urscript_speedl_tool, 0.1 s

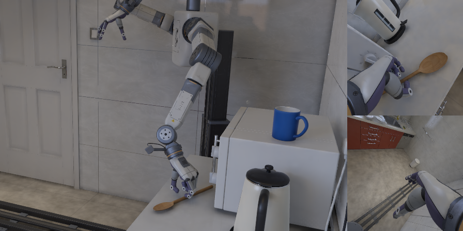R -296 121 1884, 0 100 0, -98 0 -20, 96, tips 15 -12 123, 21 106 124, 4 106 125, -13 107 122, -28 104 102. L 60 617 1204, 0 100 0, -71 0 70, 18, tips 17 -24 106, 17 -69 108, 6 -44 74, -10 -40 67, -21 -39 60. Base. Camera 636, 1 26 97, 100 -5 0

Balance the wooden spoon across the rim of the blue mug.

speedl(in_tool([0.000, 0.000, 0.000, 0.00, 0.00, 0.00]), a=5) # right
rq_move(0) # right
set_thumb([0.000, 0.000, 0.000]) # right
set_index([0.000, 0.000, 0.000]) # right
set_middle([0.000, 0.000, 0.000]) # right
set_ring([0.000, 0.000, 0.000]) # right
set_little([0.000, 0.000, 0.000]) # right
speedl(in_tool([-0.002, -0.011, 0.000, 0.00, 0.00, 0.00]), a=5) # left
rq_move(216) # left
set_thumb([-0.003, -0.019, -0.005]) # left
set_index([0.000, 0.000, 0.000]) # left
set_middle([0.000, 0.000, 0.000]) # left
set_ring([0.001, -0.009, -0.008]) # left
set_little([0.004, 0.001, -0.013]) # left
set_base([0.000, 0.000, 0.00])
